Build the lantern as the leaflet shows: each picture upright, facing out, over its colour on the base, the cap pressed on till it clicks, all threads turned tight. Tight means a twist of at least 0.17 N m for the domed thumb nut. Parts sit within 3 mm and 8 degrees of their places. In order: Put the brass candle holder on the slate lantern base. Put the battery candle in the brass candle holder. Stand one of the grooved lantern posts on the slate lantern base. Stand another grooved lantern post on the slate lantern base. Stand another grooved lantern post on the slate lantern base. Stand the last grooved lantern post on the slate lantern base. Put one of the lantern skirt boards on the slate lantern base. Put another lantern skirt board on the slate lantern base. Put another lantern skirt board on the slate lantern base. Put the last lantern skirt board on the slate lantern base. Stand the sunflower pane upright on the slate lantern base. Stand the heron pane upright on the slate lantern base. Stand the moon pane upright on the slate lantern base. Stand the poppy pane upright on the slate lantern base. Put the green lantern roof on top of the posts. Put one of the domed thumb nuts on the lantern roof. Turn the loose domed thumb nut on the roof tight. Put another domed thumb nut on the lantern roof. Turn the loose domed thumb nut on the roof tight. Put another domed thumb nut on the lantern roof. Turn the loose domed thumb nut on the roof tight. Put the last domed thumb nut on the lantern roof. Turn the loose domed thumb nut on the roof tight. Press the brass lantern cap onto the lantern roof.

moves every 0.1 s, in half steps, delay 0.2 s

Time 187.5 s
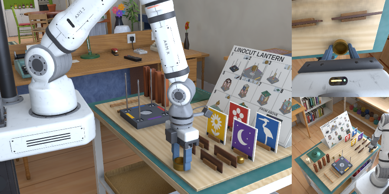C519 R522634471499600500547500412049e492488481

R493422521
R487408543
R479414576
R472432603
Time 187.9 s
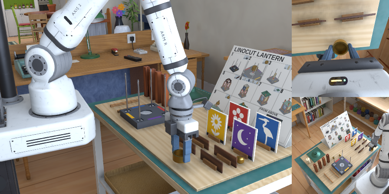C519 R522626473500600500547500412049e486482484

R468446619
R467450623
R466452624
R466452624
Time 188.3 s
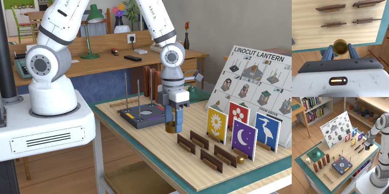C519 R517610492500600499547499412049e472470498

R467452623
R466452625
R468452625
R468450625
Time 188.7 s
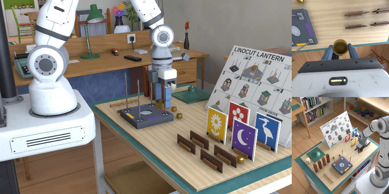C519 R510600517500600499547499412049e459464509

R467450623
R466452625
R466456625
R469468621
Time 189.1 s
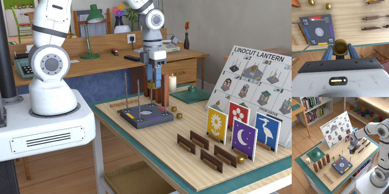C519 R503590542500600499547499412049e448461516

R477522596
R485580564
R494620533
R499632513
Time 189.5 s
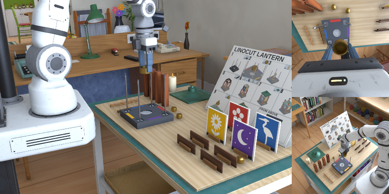C519 R496586565500600499547499412049e446462523

R501630502
R502618499
R502590499
R499558498
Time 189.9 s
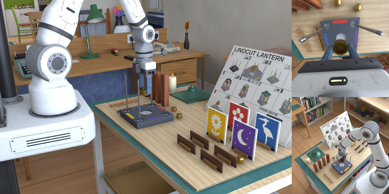C519 R496611569499600499547499412049e462472539

R499528498
hold
hold
hold
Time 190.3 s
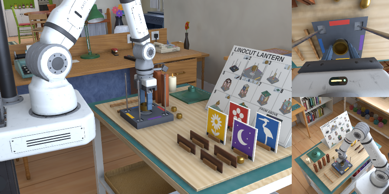C519 R496625569500600499547500412049e471480546

hold
hold
R499506496
R498514494
R498518494
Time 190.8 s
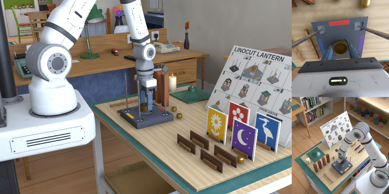C519 R496626569500600499547500412049e471480546

R499516498
R498510499
hold
R500500500
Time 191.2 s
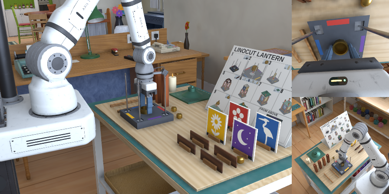C519 R496629568500600499547500412049e473482548

hold
R500500500500500500511
hold
hold
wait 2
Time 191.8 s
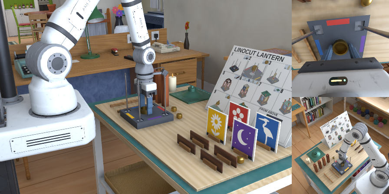C519 R495629568500600499547500412056e473482548

hold
R500478500
R500452500
R499418498
R498394499
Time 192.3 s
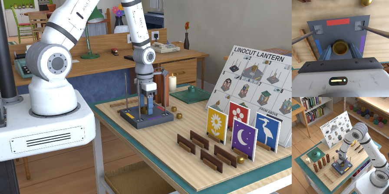C519 R496626568500600499547500412060e470479545

R500374500
R500368500
R502366506
R507376519500498500497
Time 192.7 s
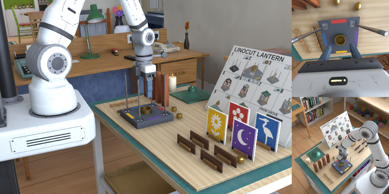C519 R496604568500600500547500412060e455466532

R523416560
R537466598
R548506622499498502500
R549522625500496500500
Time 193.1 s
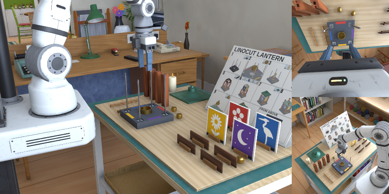C519 R497583573501600500548500412057e447462526

R547526624502496499500
R547528626
R549530625502498499500
R549532625502496499500
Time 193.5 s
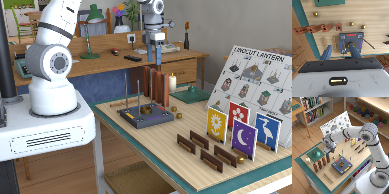C519 R507585598500600499550499413057e458471542

R547530624
R547530626502498499500
R549530625502498499500
R546532622502496499500
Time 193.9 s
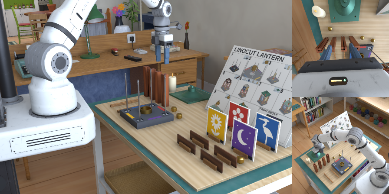C519 R517591624500600499551500414057e467487560

R542546607
R534560586
R521562552502498499500
R509550525
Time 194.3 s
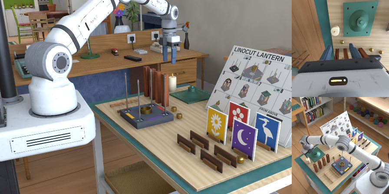C519 R526598648500600499553500415057e475511576

R504528505
hold
hold
R500500500
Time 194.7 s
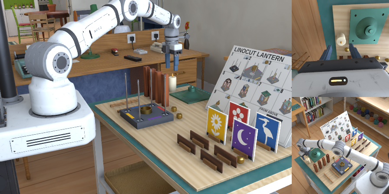C519 R529608655500600500554500416057e478525582

R500502500
R499518498
R501536498
R501550498
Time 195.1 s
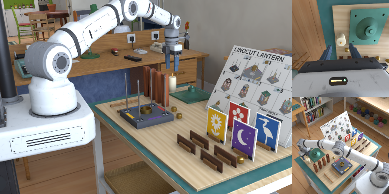C519 R529609655500600500554500416057e478525582

R502554499
R500552500
R500542500
R500524500
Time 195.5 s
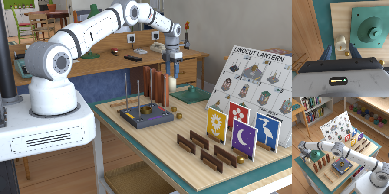C519 R529619655500600500554500416057e479529583

hold
hold
R498498499500500500476
hold
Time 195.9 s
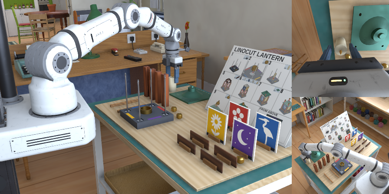C519 R529624655500600500554500416057e479533583

R500500500
hold
hold
hold
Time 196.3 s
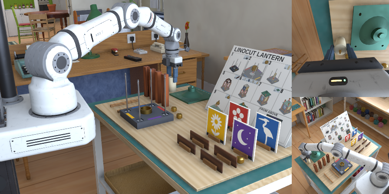C519 R529624655500600500554500416038e479533583

R500502500499500498493
R500502500499500498504
hold
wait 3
R500480500
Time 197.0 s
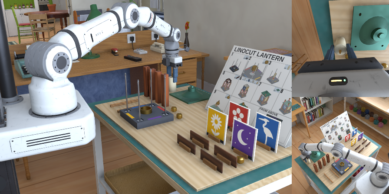C519 R529624655500600500554500416038e479532583

R499456496
R500422484500502500500
R499404465
R500402438
R496412412
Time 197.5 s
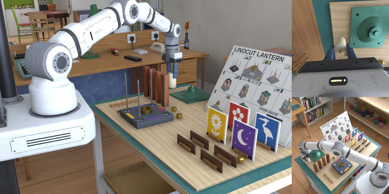C519 R529616654500600500553500415038e478526582

R494422394498502501500
R490426389
R483432386498502501500
R477436386500504500500
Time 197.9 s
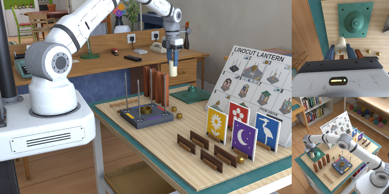C519 R529597638501600500552500415038e475502570

R471440386
R462444386
R455448388498502501500
R446452388498504501500
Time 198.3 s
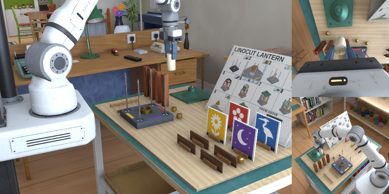C519 R524584614501600501551500414038e468482553

R439458390
R431464392499502502500
R426470396499502502500
R423484403498504501500
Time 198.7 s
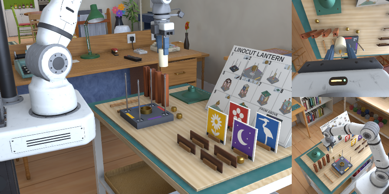C519 R513574591501600500549500413038e455468535

R435530422
R453578449
R479614477
R494626493
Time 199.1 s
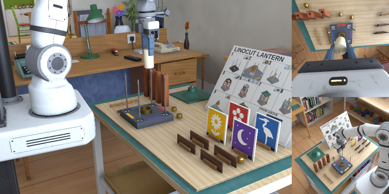C519 R498572571501600500547500412038e442460520

R499622498
R500610500
R500582500
R500556500
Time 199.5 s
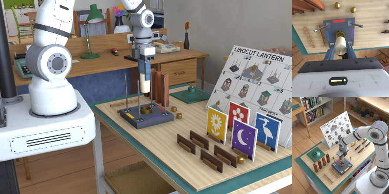C519 R496600568500600499547499412038e456467533

R500526500
hold
hold
hold
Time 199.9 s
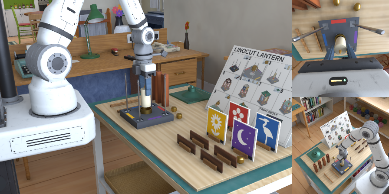C519 R495610568500600500547499412038e461470537

hold
R501510502502500501500
R501520502
R501524502502500501500
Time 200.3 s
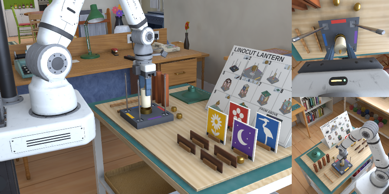C519 R495610568500600500547500412038e461470537

R500522500
R500522500
R500520500
hold
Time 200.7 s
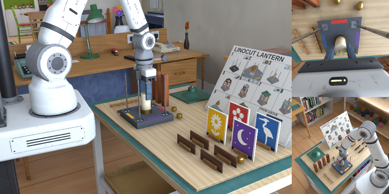C519 R496615568499600501547501412038e464473539

hold
hold
R500502500500500500511
hold
hold
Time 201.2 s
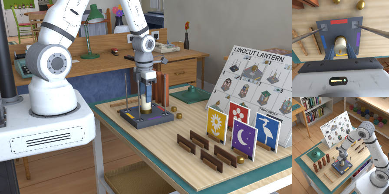C519 R496617568499600501547501412038e465474541

hold
hold
hold
R500476500
R500448500
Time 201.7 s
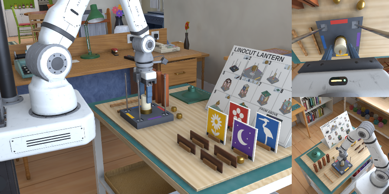C519 R496617568499600501547501412049e466474541

R498414499
R498388501
R504372505
R511374516500500500490
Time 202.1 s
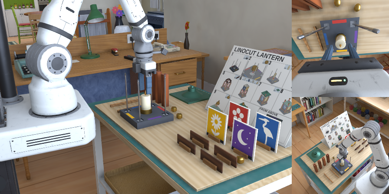C519 R495604568500600501547501412049e459469535

R532410549
R555454587498498501500
R571494613
R574516617498498501500
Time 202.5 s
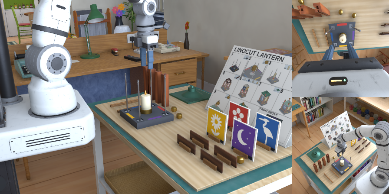C519 R500582575500600502547501412041e447462525

R565538602
R554554585
R533560553500498500500
R515550525
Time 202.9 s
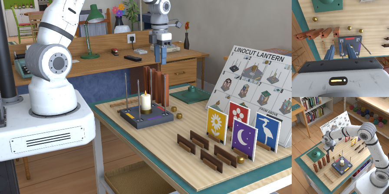C519 R514587597499600500548500413039e460472541

R504530505
hold
hold
hold
